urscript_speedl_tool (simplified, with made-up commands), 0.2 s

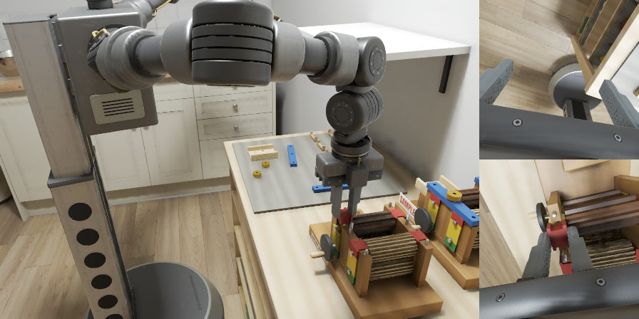R 185 420 579, 0 100 0, 98 0 17, 23. L 19 355 1443, 0 100 0, 32 0 -95, 110. Base. Camera 575, -2 46 89, 100 5 0

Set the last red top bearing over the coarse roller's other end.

right: speedl(in_tool([0.000, 0.001, 0.011, 0.00, 0.00, 0.00]), a=5)
right: rq_move(255)
left: speedl(in_tool([0.000, 0.000, 0.000, 0.00, 0.00, 0.00]), a=5)
left: rq_move(0)
set_base([0.000, 0.000, 0.00])
